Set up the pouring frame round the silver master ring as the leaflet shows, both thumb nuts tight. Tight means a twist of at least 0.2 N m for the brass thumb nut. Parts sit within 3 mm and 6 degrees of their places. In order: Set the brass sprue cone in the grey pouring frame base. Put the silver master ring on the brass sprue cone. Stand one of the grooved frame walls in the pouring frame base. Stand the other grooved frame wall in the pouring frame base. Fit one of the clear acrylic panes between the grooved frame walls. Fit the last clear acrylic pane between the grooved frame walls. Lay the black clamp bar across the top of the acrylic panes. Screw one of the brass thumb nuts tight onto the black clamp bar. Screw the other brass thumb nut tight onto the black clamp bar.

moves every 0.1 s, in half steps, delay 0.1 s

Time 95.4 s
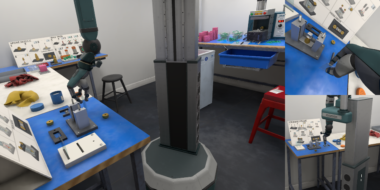C524 R425579432511599502410511457002t515535624i516559625m506543574e452436451

R500496500495506503500
R500498502495504505500
R500498502495504505500
R500498502495506503500
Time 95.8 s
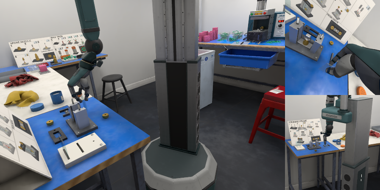C524 R425578432508600498409507460002t515535624i516559625m506543574e452436451

R500496502495506503500
R502496502495506503500
R500496502495504503500
R500498502495504505500
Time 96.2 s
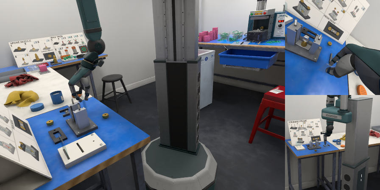C524 R425577432505600494407503464002t515535624i516559625m506543574e452437451

R500498502495504505500
R502498502495506503500
R500496502493506504500
R500498502495506503500
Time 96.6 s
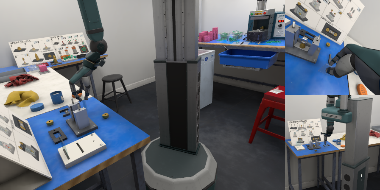C524 R425577432502599489406499467002t515535624i516559625m506543574e452437452

R500498502495504503500
R500498502495504503500
R500496502493504506500
R500496502493504504500
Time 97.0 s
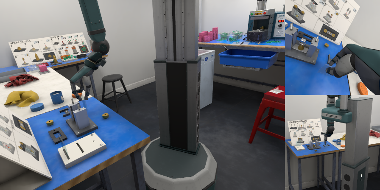C524 R425577432500599486405495470002t515535624i516559625m506543574e452438452

R500496502495504503500
R500498500495504503500
hold
R500500500498502500500
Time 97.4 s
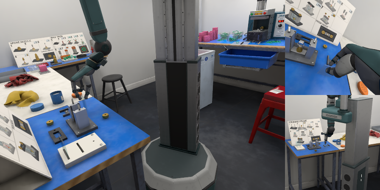C524 R425576432496598482404491473002t515535624i516559625m506543574e452439452

hold
hold
R500488500t500492500i499508500
R502476500t500480500i499520500
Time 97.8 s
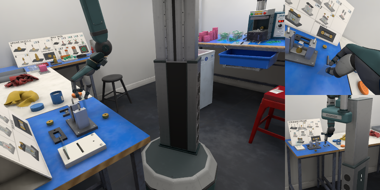C524 R425576432496598481404491474002t515534624i516559625m506543574e452438452

R501466494500498502500t500478500i499522500
R499462486502494502500
R497460468507484503500
R497462449511476504500
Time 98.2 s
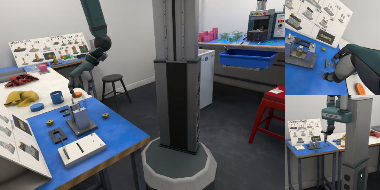C524 R425568431496598482405490471035t515513624i515581625m506544574e452431450

R498466437515470503500
R498470433516470500500
R498478433518470498500
R498486435518472496500
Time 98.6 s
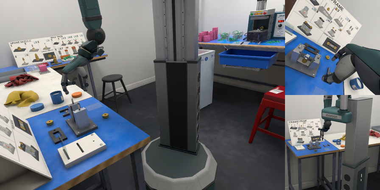C524 R424562418497600492413493451037t515511624i515582625m506544574e457423444

R498498445514478497500
R499508459508486498500
R501518477
R500520492502498500500
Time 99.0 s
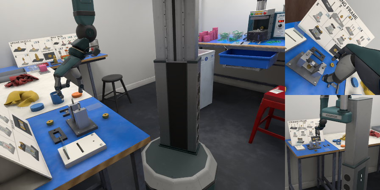C524 R424562409499600500420499440037t515511624i515582625m506544574e459423440

R502514498
R500504498500500500500
hold
hold
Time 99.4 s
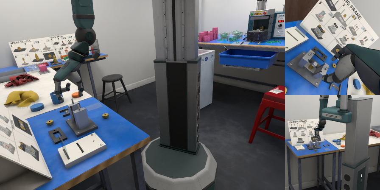C524 R424565408499600501421500439037t515511624i515582625m506544574e459426439

R500516502t500504500i501497500
R500532502t500508500i501493500m500500498
R500540500t500503500i500497500m499500500
R500534498t500499500i500501500m500500501
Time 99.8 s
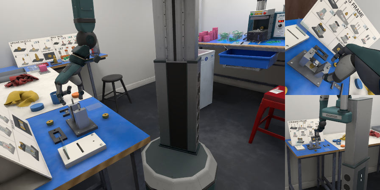C524 R424569408499600501421500439030t515516624i515578625m506544573e459429439

R500522500
hold
hold
hold
Rt500505500i500495500
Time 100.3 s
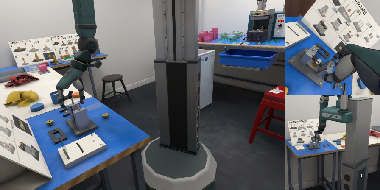C524 R424573408499600501421500439033t515514624i515580625m506544574e459434439

hold
Rt500505500i500495500
Rt500504500i500496500
Rt500504500i500496500
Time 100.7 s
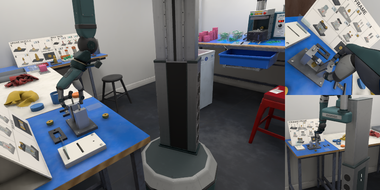C524 R424573408499600501421500439025t515519625i515574625m506544574e459434439

Rt500499500i500501500
Rt500503499i500497499m500500499
Rt501508499i501493499m500500497
Rt501511498i501490498
Ri501491499m500500497
Ri501490498m500500497
Rt500510498m500500497
Rm500500497
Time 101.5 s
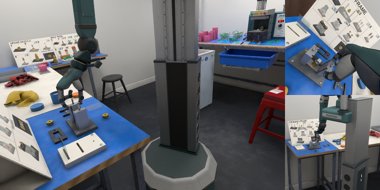C524 R424573408499600501421500439023t515520624i515573625m507544570e459434439

R500500500498504498500m500500497
R500500500497506497500
R500500500497506497500i501490499m500500497
R500498500498504498500
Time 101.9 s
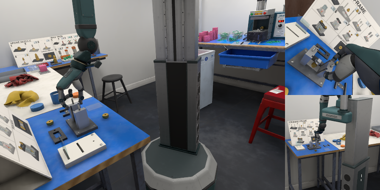C524 R424573408500600500420500441023t515520624i515572625m507544567e459434440

hold
Rt501510499i501490498m500501498
hold
hold
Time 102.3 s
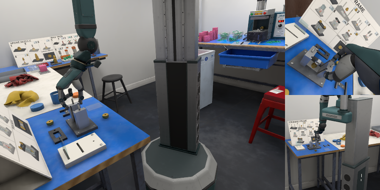C524 R424573408501600498419500442023t515520624i515572625m507544564e459434440

R500500500498502500500
R498500500498504498500
R498500502498506498500
R500500500498504498500
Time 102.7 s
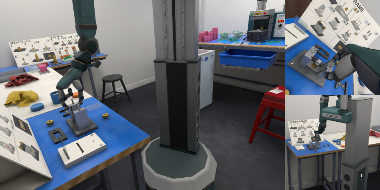C524 R424573408501600498418500443024t515520625i515572625m507545563e459434440

R500500500
hold
hold
hold
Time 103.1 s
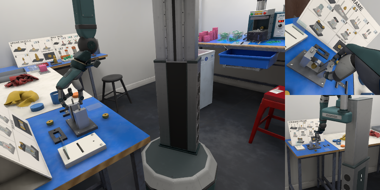C524 R424573408502600497417500445025t515519625i515574626m507545563e459434440

Rt501505499i501495499
Rt500501500i500500501
Rt500498500i500502500
Rt500496500i500504500
Rt500491500i500509500m500499503
Ri500508500m500500506
Rt500496500m500500506
Ri500501500m500500506
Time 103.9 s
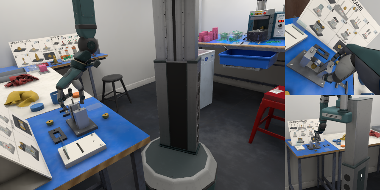C524 R423573408502600497417500445036t515512625i515581626m507544566e459434440

R500492500m500499505
R500476500m500499504
R503462497
R508454490500500498500
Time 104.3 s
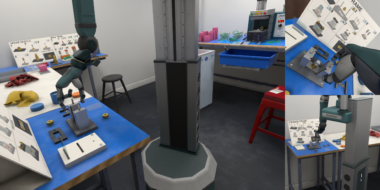C524 R424571408502600497417500445037t515511625i515582626m507543573e459432440

R521458473498496498500
R536464449498492498500
R544478439497490497500
R542494442497490497500
